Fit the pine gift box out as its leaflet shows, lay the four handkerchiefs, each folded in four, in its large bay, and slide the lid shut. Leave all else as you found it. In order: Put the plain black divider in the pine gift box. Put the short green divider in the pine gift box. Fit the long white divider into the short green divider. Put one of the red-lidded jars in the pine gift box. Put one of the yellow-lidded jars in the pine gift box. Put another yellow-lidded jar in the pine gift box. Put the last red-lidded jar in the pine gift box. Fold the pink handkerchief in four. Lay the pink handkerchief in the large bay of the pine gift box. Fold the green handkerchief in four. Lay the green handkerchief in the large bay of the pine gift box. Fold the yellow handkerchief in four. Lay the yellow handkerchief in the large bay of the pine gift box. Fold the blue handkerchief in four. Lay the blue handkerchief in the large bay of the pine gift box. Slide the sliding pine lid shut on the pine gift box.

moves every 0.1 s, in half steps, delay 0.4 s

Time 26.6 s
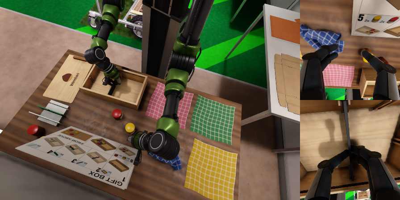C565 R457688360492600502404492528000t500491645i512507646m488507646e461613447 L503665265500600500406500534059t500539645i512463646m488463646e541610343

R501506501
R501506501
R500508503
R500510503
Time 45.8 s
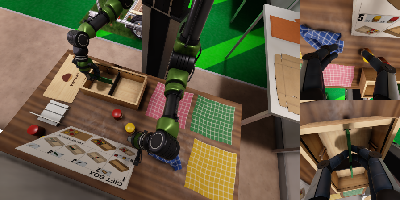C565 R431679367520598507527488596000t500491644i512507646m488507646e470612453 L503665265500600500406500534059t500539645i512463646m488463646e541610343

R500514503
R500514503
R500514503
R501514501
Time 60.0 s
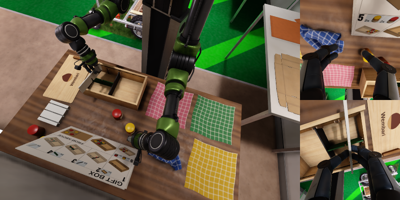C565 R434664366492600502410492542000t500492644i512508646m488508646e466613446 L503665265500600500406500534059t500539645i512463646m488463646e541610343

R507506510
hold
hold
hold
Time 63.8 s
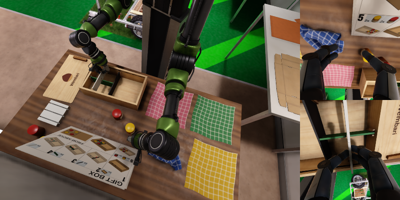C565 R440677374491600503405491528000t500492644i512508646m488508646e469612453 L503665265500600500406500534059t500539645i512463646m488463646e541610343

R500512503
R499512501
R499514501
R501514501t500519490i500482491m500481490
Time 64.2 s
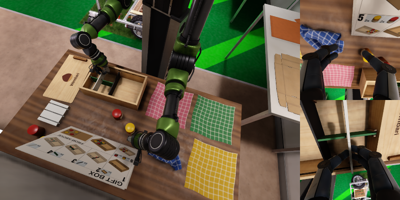C565 R440679374491600503405491528000t500492644i512508646m488508646e468612453 L503665265500600500406500534059t500539645i512463646m488463646e541610343

R501514501
R501510501
R501508501
hold
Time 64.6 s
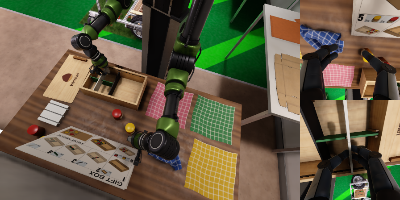C565 R440682374491600503405491528000t500492644i512508646m488508646e468612452 L503665265500600500406500534059t500539645i512463646m488463646e541610343

hold
hold
hold
R500500503
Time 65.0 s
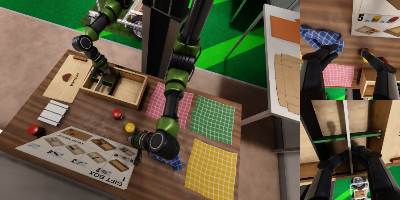C565 R440684374491600503405491528000t500492644i512508646m488508646e468612452 L503665265500600500406500534059t500539645i512463646m488463646e541610343

R500502503
R500506503
R500508503
R500512500
R500512500
R501512501
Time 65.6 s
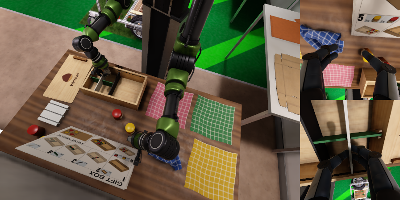C565 R440684374491600503405491528000t500492644i512508646m488508646e468612452 L503665265500600500406500534059t500539645i512463646m488463646e541610343

R500510503
R500510503
R500508503
R501506501
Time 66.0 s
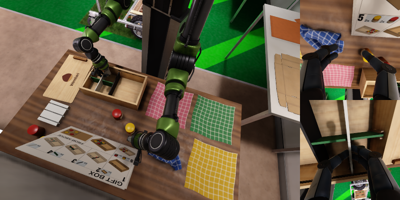C565 R440686374491600503405491528000t500492644i512508646m488508646e468612452 L503665265500600500406500534059t500539645i512463646m488463646e541610343

R501506501
R501506501
R500506503
R500506503
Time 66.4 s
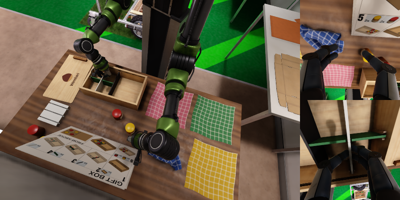C565 R440688374491600503405491528000t500492644i512508646m488508646e468612452 L503665265500600500406500534059t500539645i512463646m488463646e541610343

R500506503
R501508501
R501510501
R500512503
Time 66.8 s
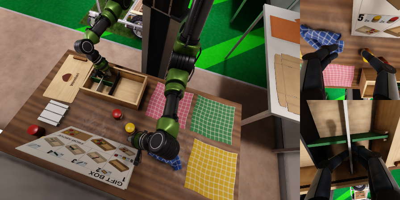C565 R440689374491600503405490528000t500492644i512508646m488508646e468612451 L503665265500600500406500534059t500539645i512463646m488463646e541610343

R499500501
hold
hold
R501500501
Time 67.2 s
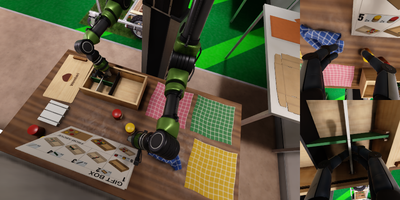C565 R440689374491600503405490528000t500492644i512508646m488508646e468612451 L503665266500600500406500534059t500539645i512463646m488463646e541610343

hold
hold
hold
Rt500513494i500487494m500486494
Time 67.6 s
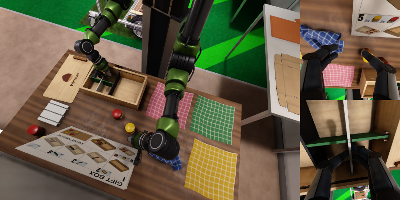C565 R440689374491600503405490528000t500492644i512508646m488507646e468612451 L503665265500600500406500534059t500539645i512463646m488463646e541610343

Rt500504498i500496498m500496498
Rt500499500i500501500m500501500
Rt500498500i500502500m500502500
Rt500497500i500503500m500503500
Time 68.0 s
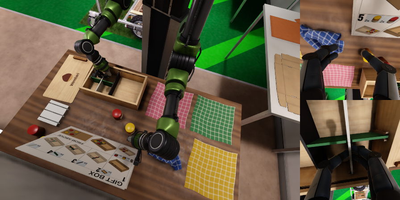C565 R440689374491600503405490528000t500492644i512508646m488507646e468612451 L503665265500600500406500534059t500539645i512463646m488463646e541610343

Rt500496500i500505500m500505500
Rt500493500i500507500m500507500
hold
Rt500496501
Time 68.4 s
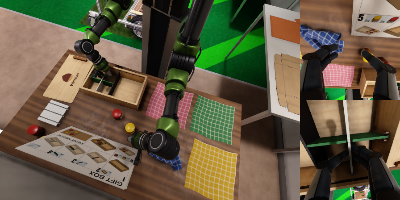C565 R440689374491600503405490528004t500489645i512510646m488510646e468612451 L503665265500600500406500534059t500539645i512463646m488463646e541610343

hold
hold
hold
R500492503 L500498503t500505500i500495500m500495500
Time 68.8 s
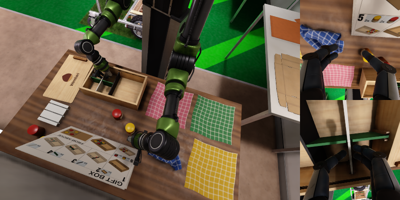C565 R440690374491600503405491528016t500483645i512516646m488516646e468612451 L503665265500600500406500534059t500539645i512463646m488463646e541610343

R500484503 Lt500507500i500492500m500492500
R500466503 L498496504i500493500m500493500
R499452501 L498494507t500504500
R497436497 L494490511
R493428493500502500500t500496500i500504500m500504500 L493486515
R477430475499514499500t500488500i500513500m500513500 L490482518500496500500
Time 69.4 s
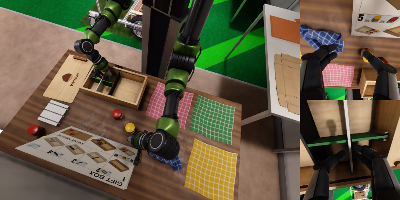C565 R440688374491600503405490528018t500482646i512517646m488517646e468612452 L503665265500600500406500534066t500542645i512459647m488459647e541610343

R457438455497528497500t500480500i500521500m500521500 L490480521500494500500
R439450436497540497500t500476500i500524500m500524500 L488478522500492500500
R428458428497544497500m500518500 L485476522500490500500
R424462423497548497500i500510500 L485476525500490500500
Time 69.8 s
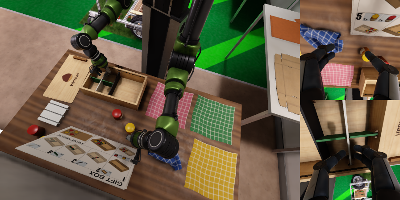C565 R439679373491600503405491529019t500481646i512517646m488517646e468612452 L502664267500600500406500534074t500546645i512455646m488455646e541611344

R424464420496548496500 L484474526500490500500
R424464420496548496500 L485474528500490500500
R424462420494548497500 L484472529500490500500
R424462420494548497500 L485472531500490500500
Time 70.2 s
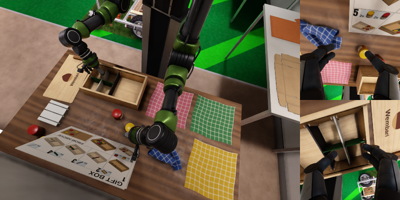C565 R431670364493600503412492546066t500457646i512541647m488541647e465614444 L500660270500600500405500530074t500546645i512455646m488455646e542611347

R424462420494548497500 L485472528500490500500
R423464419496548496500 L485472528500490500500
R423464419496546496500 L485474528501490501500
R421462417496542498500 L484472526
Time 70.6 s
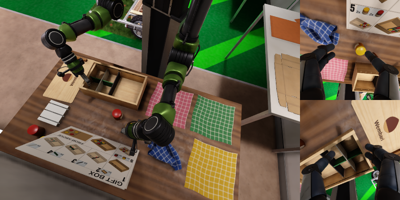C565 R418664351496600503427496569074t500454646i512544647m488545647e457614432 L497656274500600500403500525074t500546645i512455646m488455646e542612351

R421460415497538500500 L485472525500494500500
R419456412499536501500 L485472528500496500500
R419456409499534501500 L485472528
R419456409499532501500 L487470527
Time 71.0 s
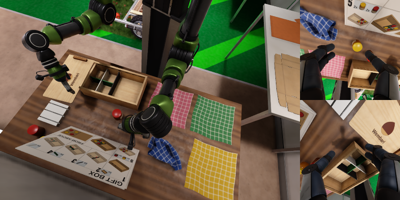C565 R405659337500600501449499586074t500454646i512544647m488545647e448613420 L495652279500600500402500519074t500546645i512455646m488455646e542613354

R419456409499530501500 L485470525500498500500
R417456407499530501500 L488470525
R417454407499530501500 L488470525500498500500
R419454409499532501500 L487472527500498500500
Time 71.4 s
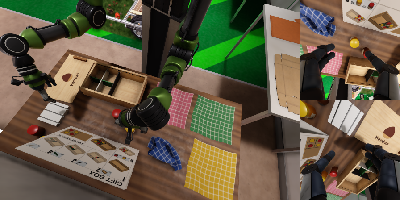C565 R391652322500600501468499595074t500454646i512544647m488545647e438608407 L492647283500600500401500516074t500546645i512455646m488455646e543613357

R420454410499530501500 L485472525
R426458416499528501500 L487474524501498501500
R435462426499524501500 L490476521
R450472445499520501500 L494480517
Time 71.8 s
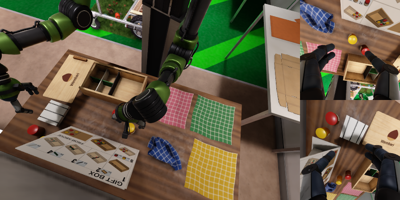C565 R377645307500600501486499599074t500454646i512544647m488545647e427599392 L490643287500600500401500515074t500546645i512455646m488455646e543614358

R467480462499514501500 L495486513500498500500
R482488481
R493492493
hold
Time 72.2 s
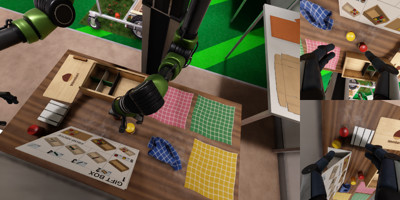C565 R365639292501600501502499600074t500454646i512545647m488545647e417585379 L487638290500600500401500514074t500546645i512455646m488455646e543614359

L501498501
hold
hold
R503500503 L501502501
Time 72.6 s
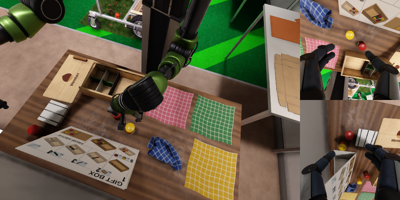C565 R360636287501600500508500600074t500454646i512545647m488545647e414579374 L486637292500600500401500513074t500546645i512455646m488455646e543614359

R503510503e500510497 L501510501e497512497
R503524503e500524497 L501524501e497526497
R503540503e500540497 L501540501e497542497
R501552501e499546496 L501554501e499550499
R501566501e499550496 L501566501e501554501
R501564501e499550496 L501566501e501556501
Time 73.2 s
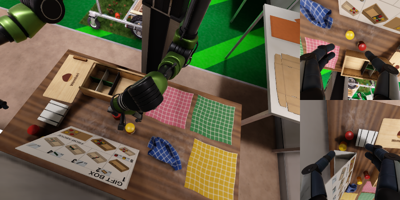C565 R360637287500600500508500600074t500454646i512545647m488545647e414579374 L486637291500600500401500513074t500546645i512455646m488455646e543614359

R501558501e497552497 L501560501e500556500
R501554501e499552499 L501556501e499556499
R501554501e499552499 L500556503e499556499
R500554503e499552499 L500554503e499556499
